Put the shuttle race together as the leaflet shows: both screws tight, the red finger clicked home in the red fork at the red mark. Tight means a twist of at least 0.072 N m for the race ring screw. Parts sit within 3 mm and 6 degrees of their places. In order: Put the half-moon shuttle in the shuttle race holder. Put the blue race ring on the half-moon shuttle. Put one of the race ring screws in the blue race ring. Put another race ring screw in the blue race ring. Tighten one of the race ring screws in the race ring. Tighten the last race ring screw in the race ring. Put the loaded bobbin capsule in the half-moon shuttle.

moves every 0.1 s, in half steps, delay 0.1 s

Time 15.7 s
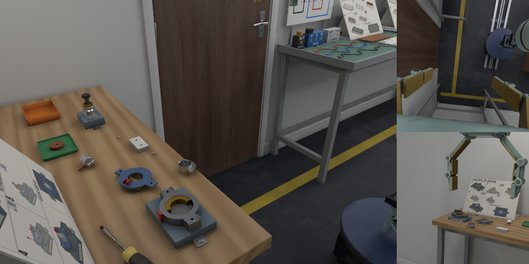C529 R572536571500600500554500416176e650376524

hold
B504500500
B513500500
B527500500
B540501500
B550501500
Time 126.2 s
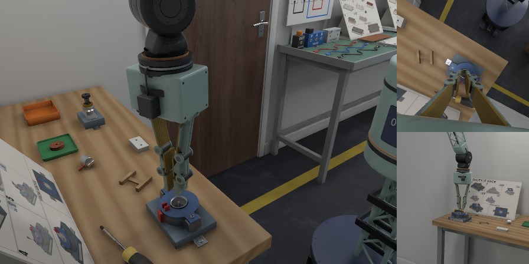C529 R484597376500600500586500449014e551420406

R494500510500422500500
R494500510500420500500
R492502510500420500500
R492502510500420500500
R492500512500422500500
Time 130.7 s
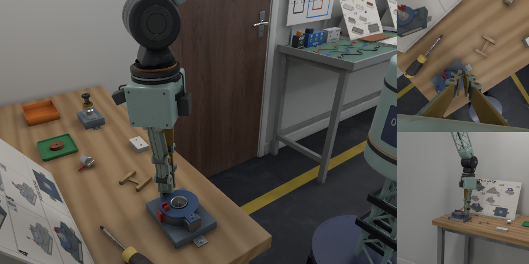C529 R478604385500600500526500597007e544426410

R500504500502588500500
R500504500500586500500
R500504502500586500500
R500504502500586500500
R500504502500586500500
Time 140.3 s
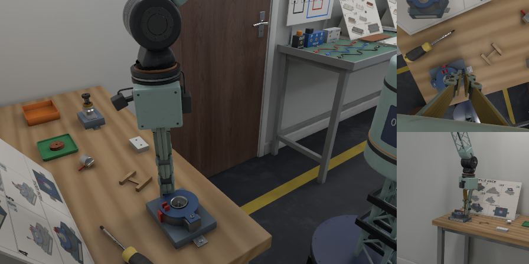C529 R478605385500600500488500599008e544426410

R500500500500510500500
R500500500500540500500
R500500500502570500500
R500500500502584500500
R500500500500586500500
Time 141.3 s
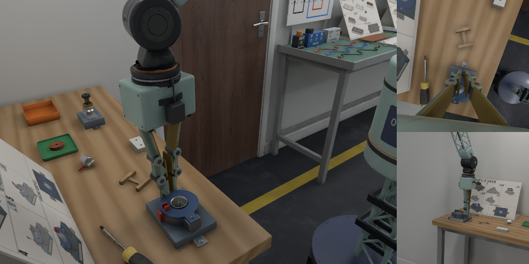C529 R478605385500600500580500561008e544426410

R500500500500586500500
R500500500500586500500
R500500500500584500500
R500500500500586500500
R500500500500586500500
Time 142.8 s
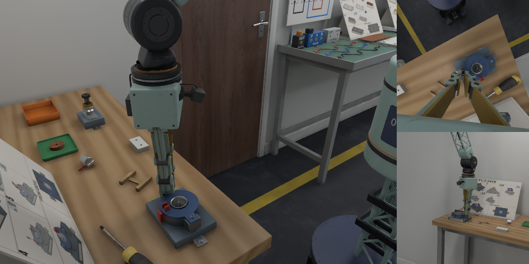C529 R478605385500600500491500400008e544426410

R500500500500584500500
R500500500500586500500
R500500500500586500500
R500500500500586500500
R500498500498584500500
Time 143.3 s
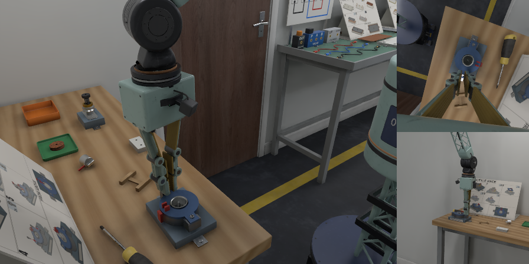C529 R478605385500600501423500436008e544426410

R500498500498584500500
R500498500500586500500
R500498500502586500500
R500498500500586500500
R500498500500586500500
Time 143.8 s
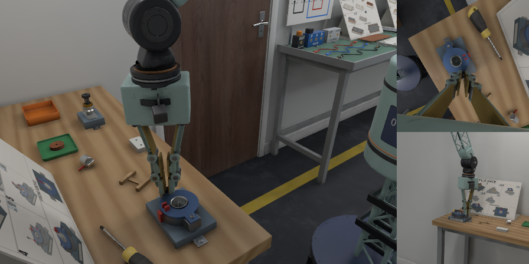C529 R478605385500600501400500507008e544426410

R500498500500584500500
R500498500500584500500
R500498500500586500500
R500498500500570500500
R500498500500538500500
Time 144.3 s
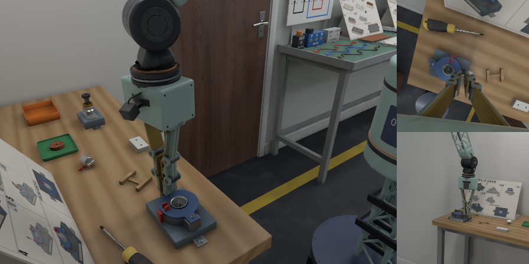C529 R478605385500600500434500575008e544426410

hold
hold
hold
hold
hold
R500496500
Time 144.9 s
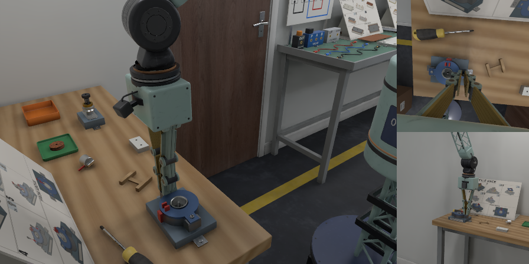C529 R478605385500600500447500585008e544426410

hold
hold
R500500500
hold
hold
hold
R500500500500500500505
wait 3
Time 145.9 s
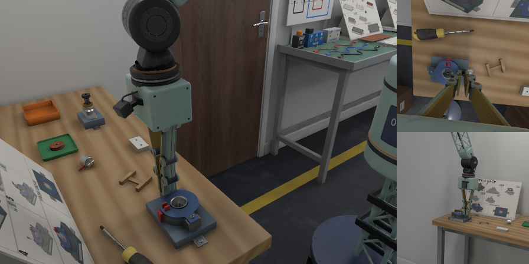C529 R478605385500600500447500585012e544426410

hold
R500498500
R500498500500490500500
R500498500500458500500
R500500500500430500500
R500500500500416500500
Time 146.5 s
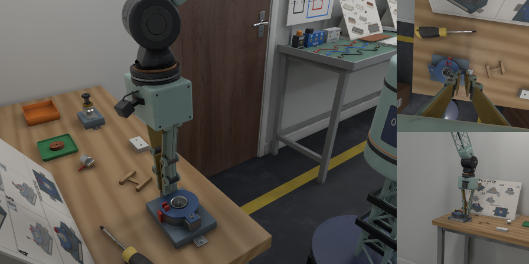C529 R478605385500600500437500578013e544426410

R500500500500414500500
R500500500500414500500
R500500500500414500500
R500500500500414500500
R500500500498416500500
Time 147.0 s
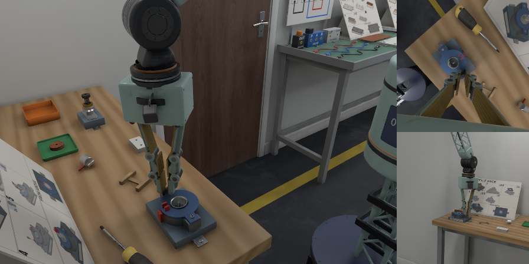C529 R478605385500600500401500512013e544426410

R500500500498416500500
R500500502500416500500
R500500500500414500500
R500500500500414500500
R500500500500414500500
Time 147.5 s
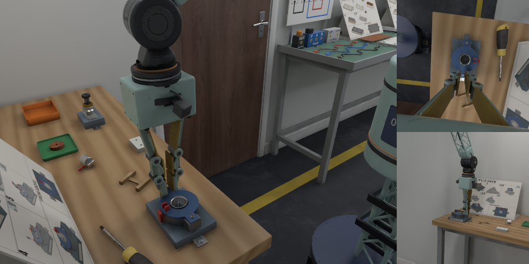C529 R478605385500600500420500440013e544426410

R500500500500414500500
R500500500500414500500
R500500500500416500500
R500500500500416500500
R500500500500414500500
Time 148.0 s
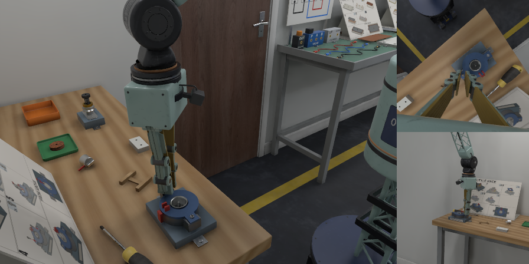C529 R478605385500600500485500401013e544426410

R500500500500414500500
R500500500500414500500
R500500500500416500500
R500500500500416500500
R500500500500414500500
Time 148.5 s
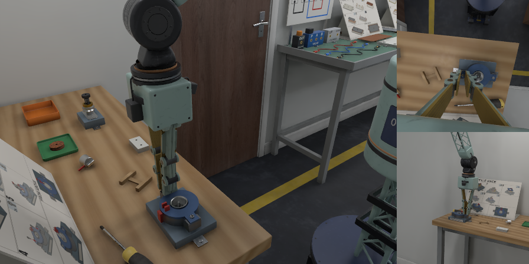C529 R478605385500600500558500419013e544426410

R500500500500414500500
R500500500500416500500
R500500500500416500500
R500500500500414500500
R500500500500414500500
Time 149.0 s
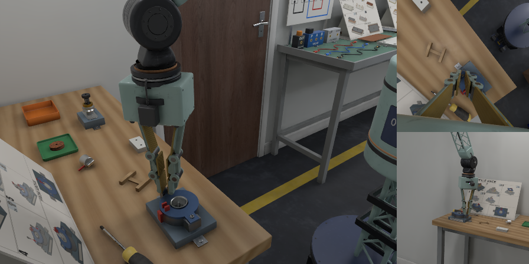C529 R478605385500600500598500482013e544426410

R500500500500414500500
R500500500500416500500
R500500500500414500500
R500500500500414500500
R500500500500416500500
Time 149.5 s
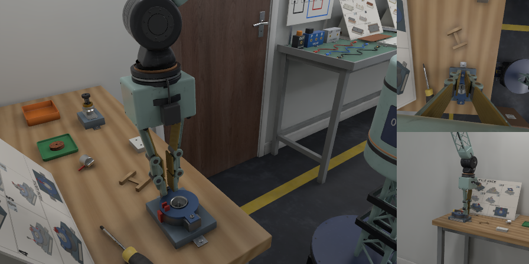C529 R478605385500600500583500556013e544426410

R500500500500416500500
R500500500500414500500
R500500500500414500500
R500500500500414500500
R500500500500430500500
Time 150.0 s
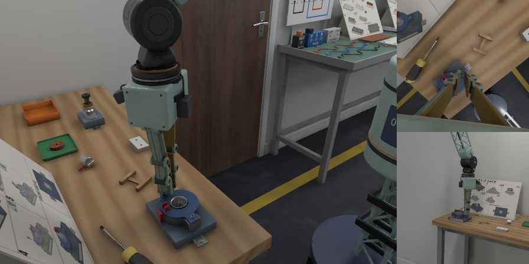C529 R478605385500600500520500598013e545426410

R500500500500462500500
hold
hold
R500500500500502498494
hold
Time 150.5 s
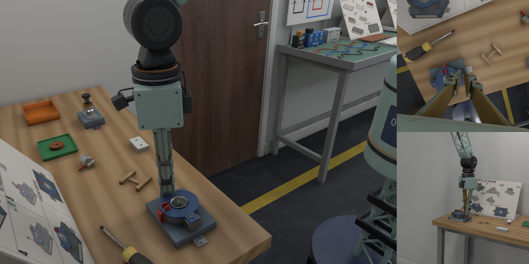C529 R478605385500600500488500599013e545426410

hold
hold
hold
hold
R500498500500516500497
R500498500500548500500
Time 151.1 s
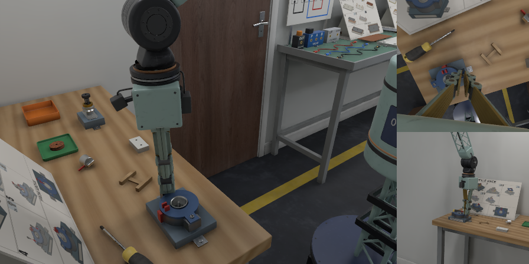C529 R478605385500600500488500599008e544426410

R500498500500574502500
R500498500500584502500
R500498500500586500500
R500498500500586498500
R500498500500586500500
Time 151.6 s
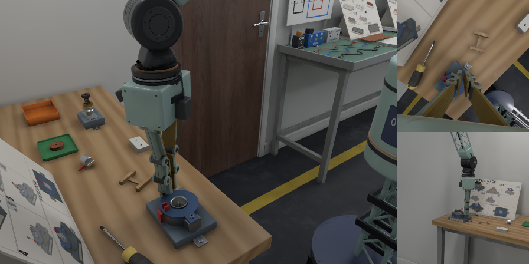C529 R478605385500600500547500588007e544426410

R500498500500586500500
R500498500500584500500
R500498502500586500500
R500498502500586500500
R500498502500586500500
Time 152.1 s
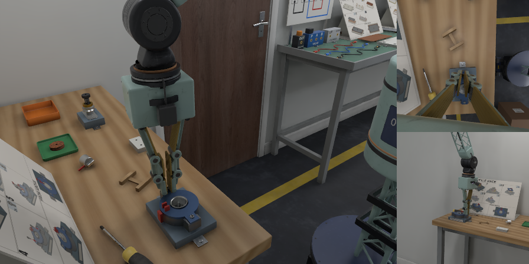C529 R478605385500600500595500531007e544426410

R500498500500584500500
R500498500502584500500
R500498500502586500500
R500498502500586500500
R500498502500586500500
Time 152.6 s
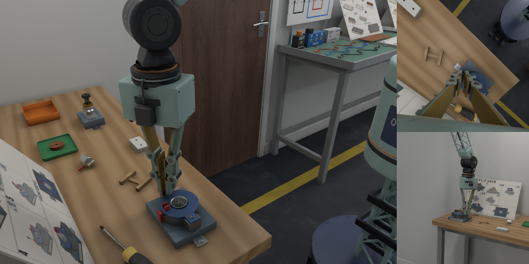C529 R478605385500600501590500456007e544426410

R500498502500584500500
R500498500500584500500
R500498500500586500500
R500498500500586500500
R500498502500586500500
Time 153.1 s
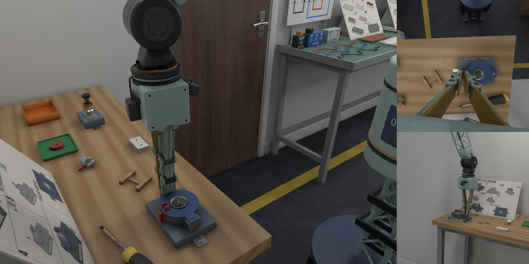C529 R478605385500600500533500406007e544426410

R500498502500584500500
R500498500500586500500
R500498500500586500500
R500498500500586500500
R500498500500584500500
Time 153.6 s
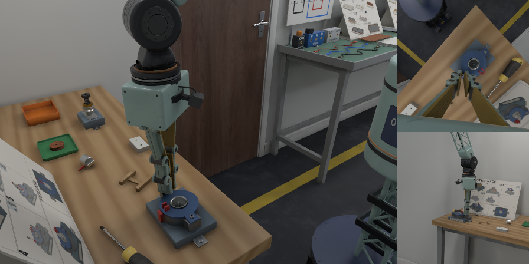C529 R478605385500600500458500409007e544426410

R500498500500584500500
R500498500500586500500
R500498500500586500500
R500498500500586500500
R500498500500584500500
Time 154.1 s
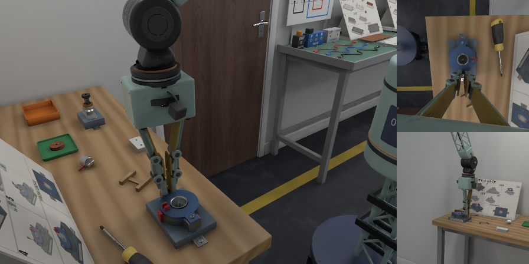C529 R478605385500600500406500465007e544426410

R500498500500584500500
R500498500500586500500
R500498500500586500500
R500498500500586500500
R500498500500586500500
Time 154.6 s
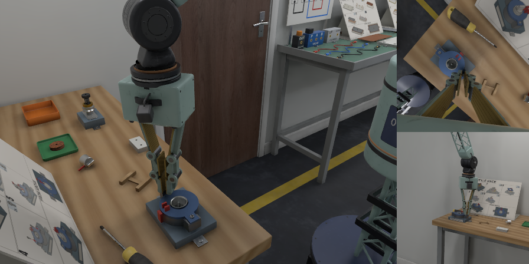C529 R478605385500600500408500540007e544426410

R500498500500584500500
R500498500500564500500
R500498500500530500500
hold
hold
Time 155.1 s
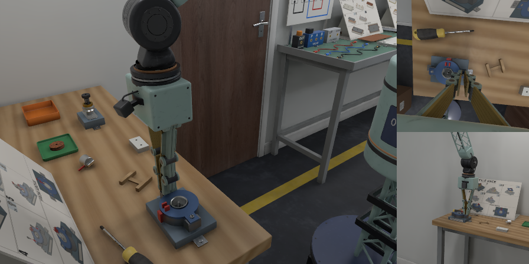C529 R478605385500600500447500585007e544426410

R500498500500500500506
hold
hold
hold
hold
hold
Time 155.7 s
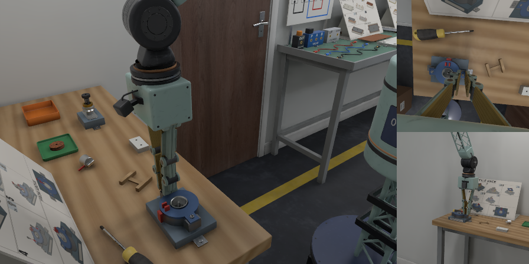C529 R478605385500600500447500585014e544426410

R500500500500492500500
R500500500500462500500
R500500500500432500500
R500500500500416500500
R500500500500414500500
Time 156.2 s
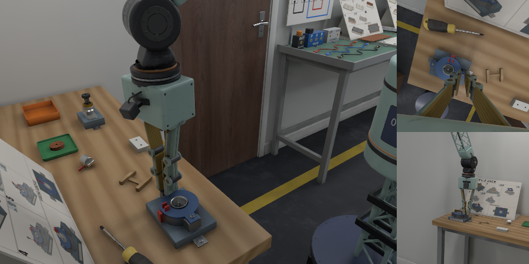C529 R478605385500600500423500563014e544426410

R500500500500414500500
R500500500500414500500
R500500500500414500500
R500500500500414500500
R500500500500414500500
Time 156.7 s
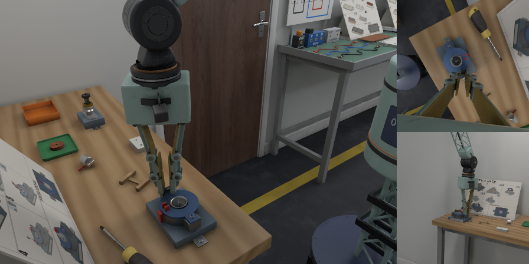C529 R478605385500600500400500491014e544426410

R500500500500414500500
R500500500500416500500
R500500500500416500500
R500500500500414498500
R500500500500414498500
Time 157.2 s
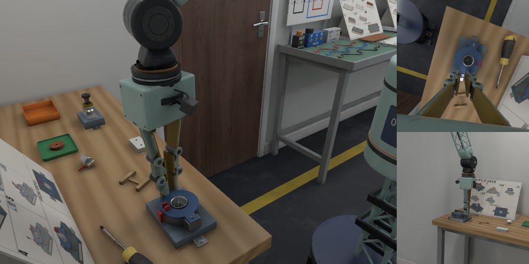C529 R478605385500600500435500424014e545426410

R500500500500414500500
R500500500498414500500
R500500500498416500500
R498500502500416500500
R500500500500414500500
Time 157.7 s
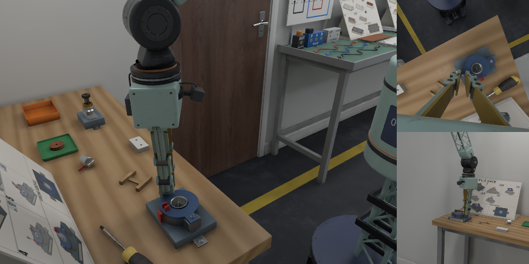C529 R478605385500600500507500400014e544426410

R500498500500414500500
R500500500500416500500
R500500500500416500500
R500500500500414500500
R500500500500414500500
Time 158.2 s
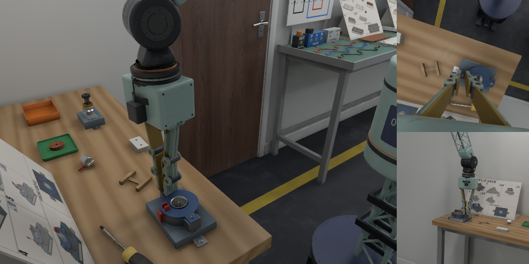C529 R478605385500600500575500433014e544426410

R500500500500414500500
R500500500500414500500
R500500500500414500500
R500500500500416500500
R500500500500416500500
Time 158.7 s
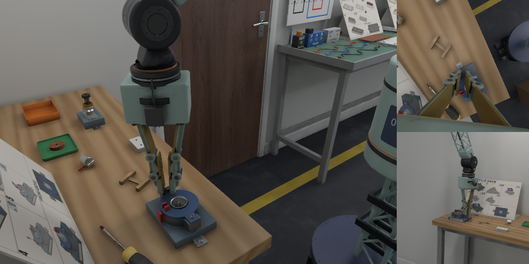C529 R478605385500600500600500505014e544426410

R500500500500414500500
R500500500500414500500
R500500500498416500500
R500500500498416500500
R500500500500414500500
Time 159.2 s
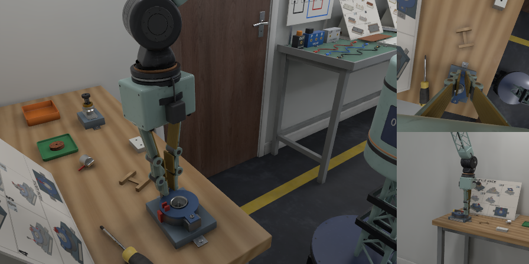C529 R478605385500600500569500573014e544426410

R500500500500414500500
R500500500500416500500
R500500502500416500500
R500500500500428500500
R500500500500458500500
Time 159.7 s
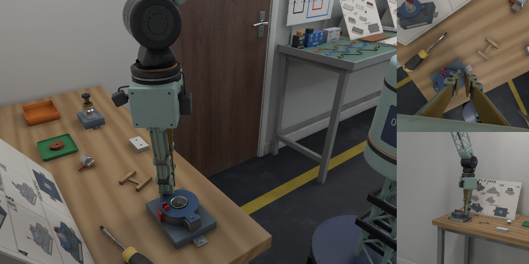C529 R478605385500600500499500600014e544426410

R500500500
hold
R500500500500502500493
R500500500
hold
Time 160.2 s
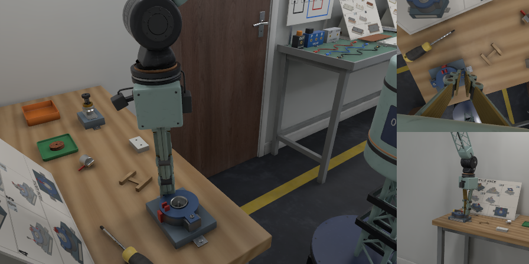C529 R478605385500600500488500599010e544426410

hold
R500500500500512500500
R500500500500544500497
R500500500500572500500
R500500500500584500500
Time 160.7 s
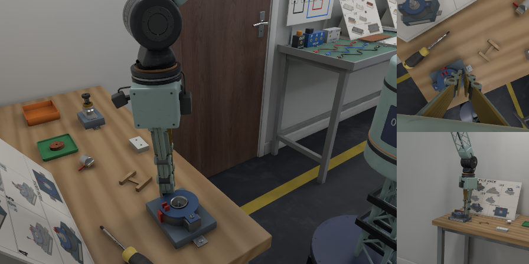C529 R478605385500600500508500600007e544426410

R500500500500586500500
R500500500500586500500
R500500500500586500500
R500500500500586500500
R500500502500586500500
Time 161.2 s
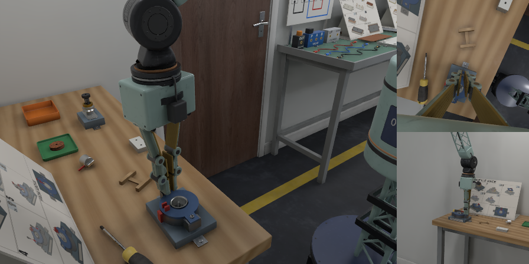C529 R478605385500600500575500566007e544426410

R500500502500586500500
R500500500500586500500
R500500500500584500500
R500500500500584500500
R500500502500584498500
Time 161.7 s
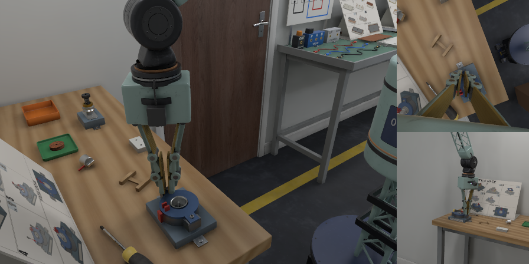C529 R478605385500600500600500495007e544426410

R500500502500586498500
R500500502500586500500
R500500500502584500500
R500500500502584500500
R500500500500586500500
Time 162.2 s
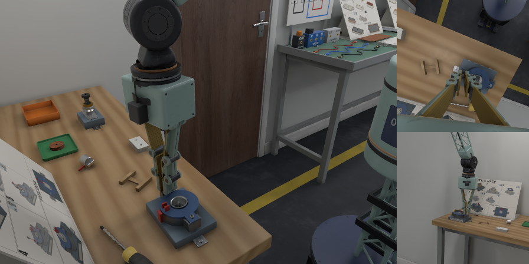C529 R478605385500600500568500427007e544426410

R500500500500586500500
R500500500500586500500
R500500500500586500500
R500500500500584500500
R500500500500584500500
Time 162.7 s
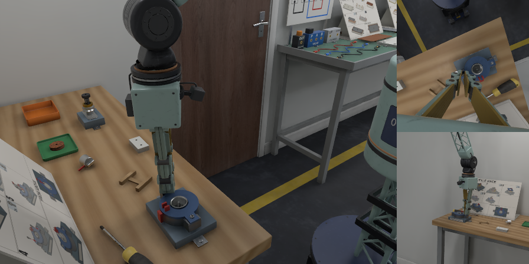C529 R478605385500600500497500400007e544426410

R500500500500586500500
R500500500500586500500
R500500500500586500500
R500500500500584500500
R500500500500584500500
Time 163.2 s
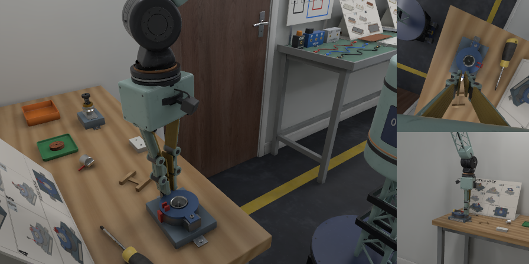C529 R478605385500600500428500431007e544426410

R500500500500586500500
R500500500500586500500
R500500500500584500500
R500500500500584500500
R500498500500586500500
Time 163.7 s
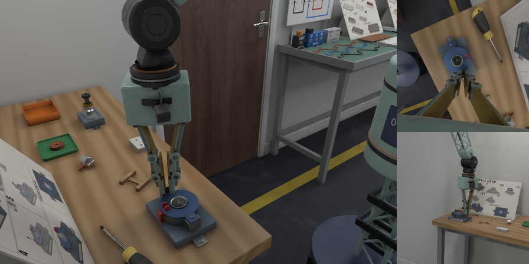C529 R478605385500600500400500500007e544426410

R500498500500586500500
R500498500500586500500
R500498500500586502500
R500498500500586502500
R500498500500566500500
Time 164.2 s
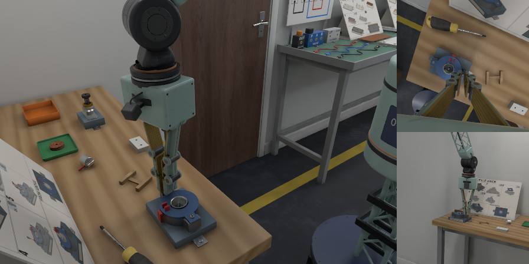C529 R478605385500600500429500570007e544426410

R500498500500534498500
hold
hold
R500498500500498502506
hold
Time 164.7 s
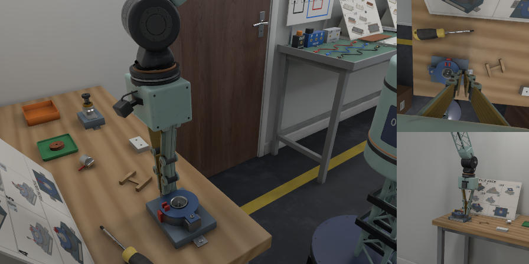C529 R478605385501600500446500584007e544426410

R500498500500500500500
hold
hold
R500502500
R500502500500494500500
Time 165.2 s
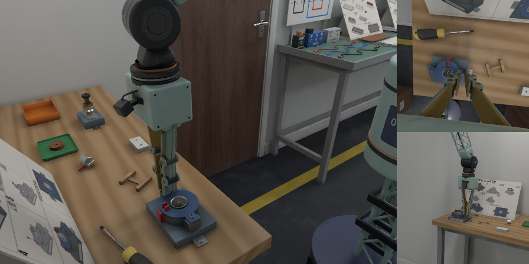C529 R478604385500600500446500584014e544426410

R500502500500466500500
R500500500500434500500
R500500500500416500500
R500500500500414500500
R500500500500414500500
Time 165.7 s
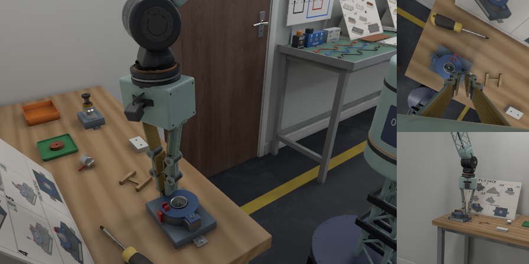C529 R478605385500600500414500551014e544426410

R500500500498414500500
R500500500498414500500
R500500502500416500500
R500500500500416500500
R500500500500414500500
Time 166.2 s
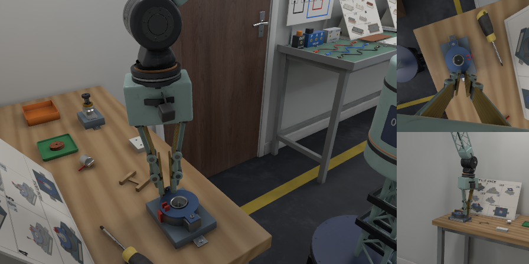C529 R478605385500600500403500477014e544426410

R500500500500414500500
R500500500500414500500
R500500500500414500500
R500500500500414500500
R500500500500416500500
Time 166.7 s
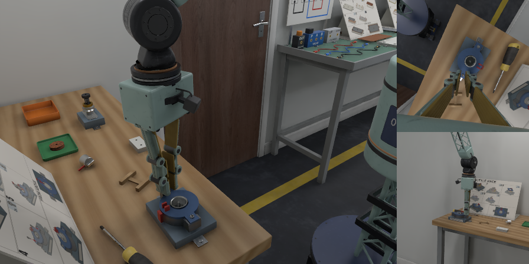C529 R478605385500600500447500415014e544426410

R500500500500416500500
R500500500500416500500
R500500500500414500500
R500500500500414500500
R500500500500414500500
